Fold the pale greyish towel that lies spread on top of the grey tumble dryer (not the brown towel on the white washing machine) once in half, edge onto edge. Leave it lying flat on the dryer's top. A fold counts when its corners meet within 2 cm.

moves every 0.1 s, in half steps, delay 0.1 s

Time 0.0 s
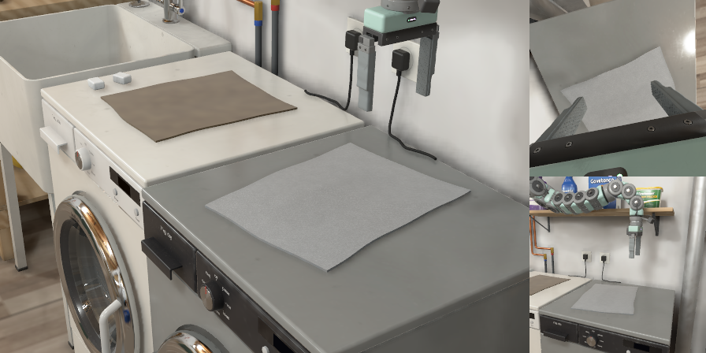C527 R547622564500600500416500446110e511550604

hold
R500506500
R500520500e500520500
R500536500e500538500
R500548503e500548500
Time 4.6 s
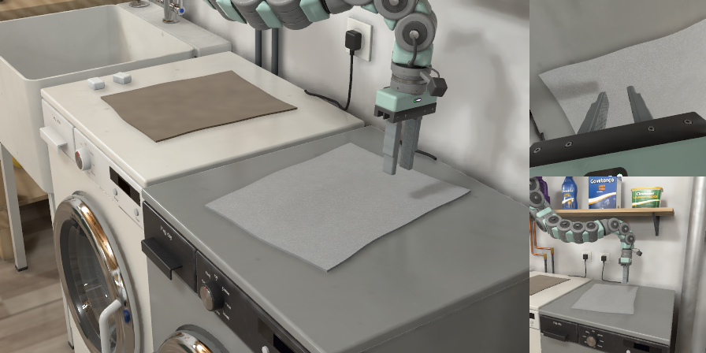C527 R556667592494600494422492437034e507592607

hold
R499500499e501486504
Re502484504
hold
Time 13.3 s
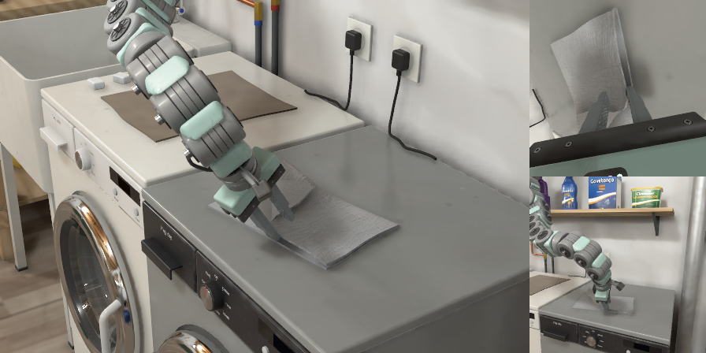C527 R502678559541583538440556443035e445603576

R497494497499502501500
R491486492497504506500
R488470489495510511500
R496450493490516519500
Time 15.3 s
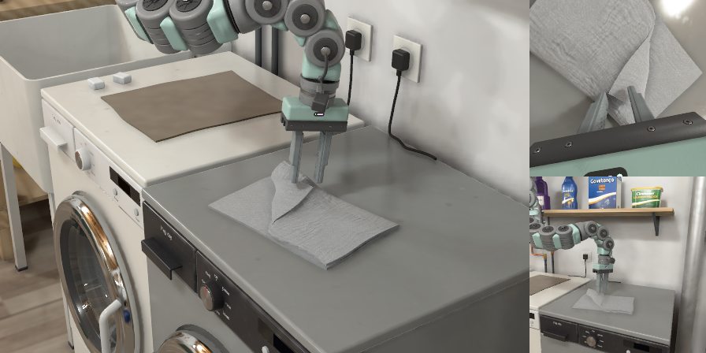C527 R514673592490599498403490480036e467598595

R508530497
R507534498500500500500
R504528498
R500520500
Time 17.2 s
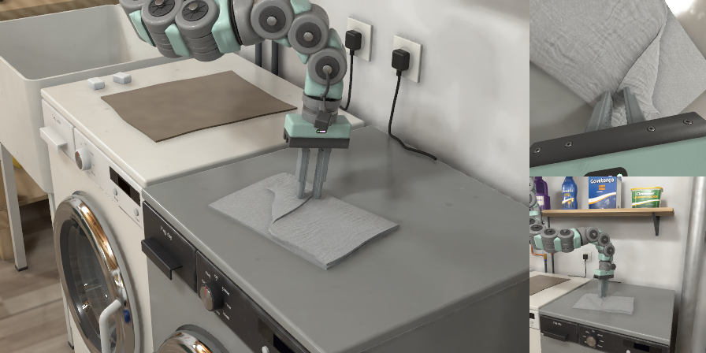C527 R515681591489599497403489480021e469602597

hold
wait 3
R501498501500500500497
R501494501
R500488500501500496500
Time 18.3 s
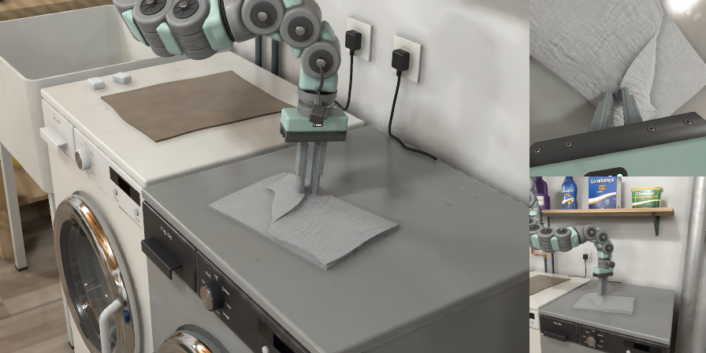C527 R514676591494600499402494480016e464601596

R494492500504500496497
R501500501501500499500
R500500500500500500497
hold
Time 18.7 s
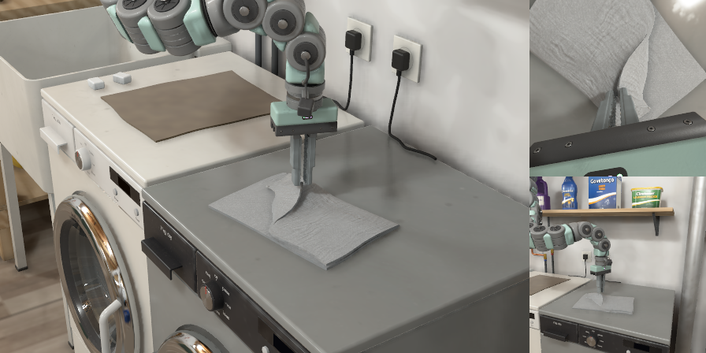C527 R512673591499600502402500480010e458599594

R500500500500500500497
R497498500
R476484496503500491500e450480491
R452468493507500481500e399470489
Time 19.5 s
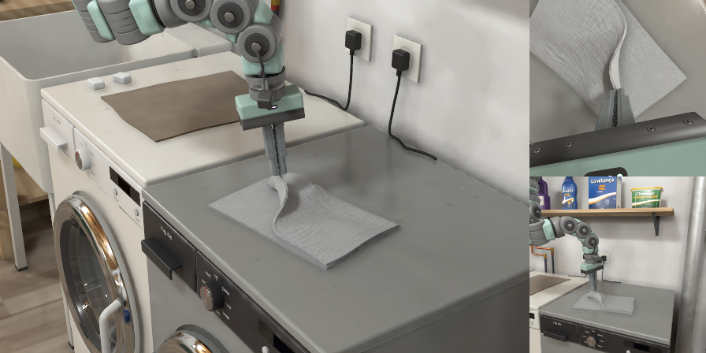C527 R499667589515599507403516480003e434593593

R414516492512500470500e384556577
R415530490511502471500e407568585
R415544490509502473500e424556577
R429544493507500481500
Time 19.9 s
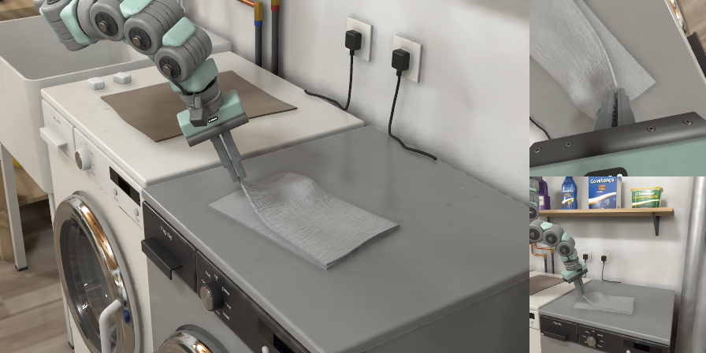C527 R481669588536592515409538483004e410602608

R453532494503500491500
R482516496
R493508499499500501507
hold
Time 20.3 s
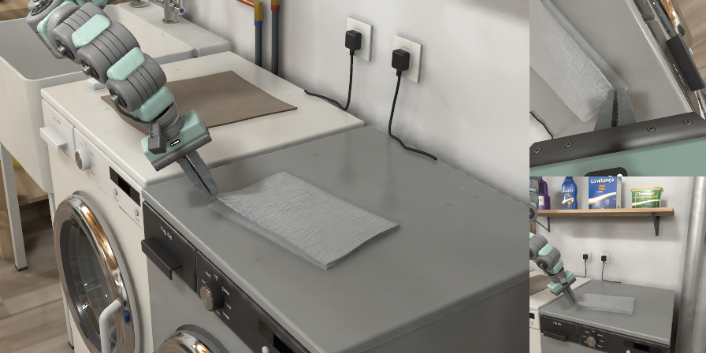C527 R471676586544588518413547485004e402607615

hold
hold
hold
hold
R500500500500500500520
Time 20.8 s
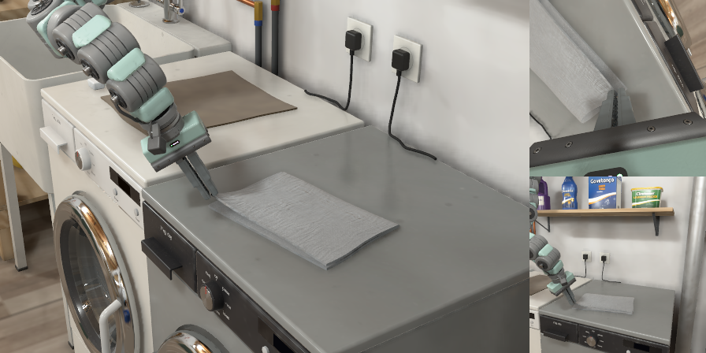C527 R471677586544588517413546484004e402607615

hold
hold
hold
R497498500
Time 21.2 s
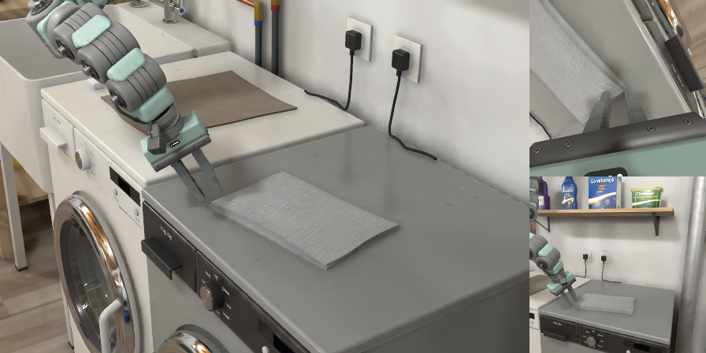C527 R471677586544588517413546484024e402607615

R491490497499500504500
R489478495496500510500e501488496
R493462496493500519500
R498446496491500524500
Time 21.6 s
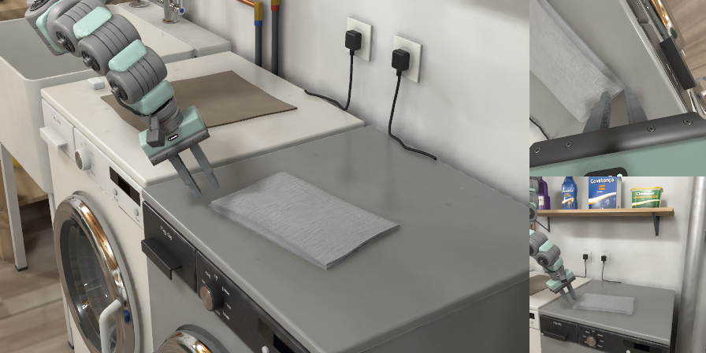C527 R469673586539591515411542484024e402605615

R505432486492500520500
R512422476496500510500e516454446
R515418470500500506500e513450435
R516422469e511450436
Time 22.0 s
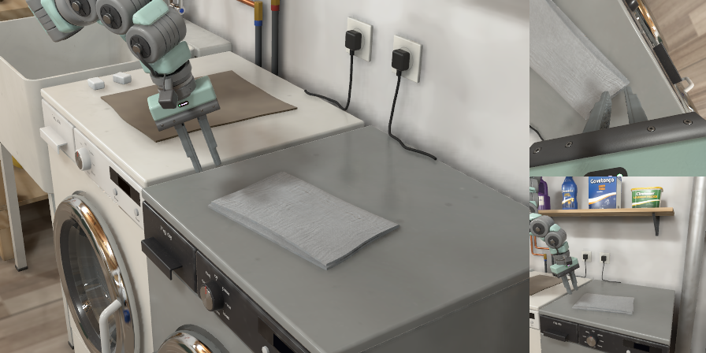C527 R470659583528595510406530482024e405597608

R511452483501498501500
hold
hold
hold
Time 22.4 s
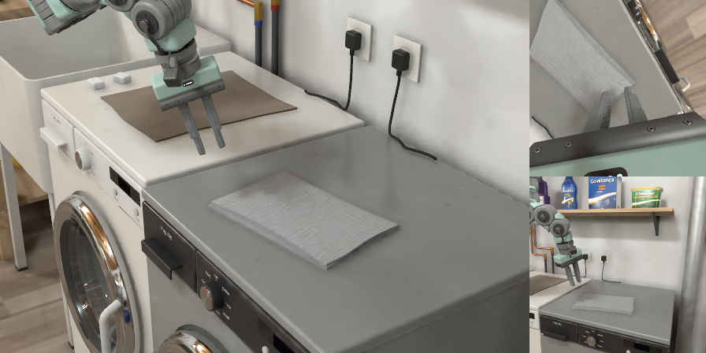C527 R472650580527596511406529481024e406590599

hold
hold
hold
hold
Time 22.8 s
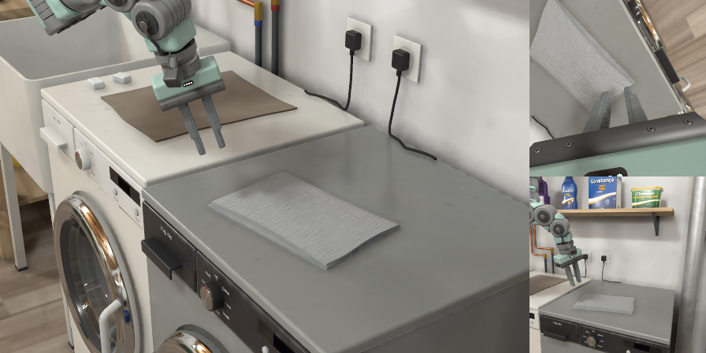C527 R472650579527596511406529481024e406590599

hold
hold
hold
hold
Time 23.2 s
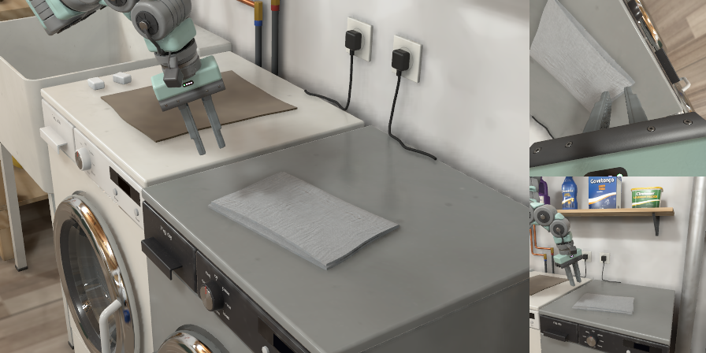C527 R472650579527596511406529481024e406590599

done
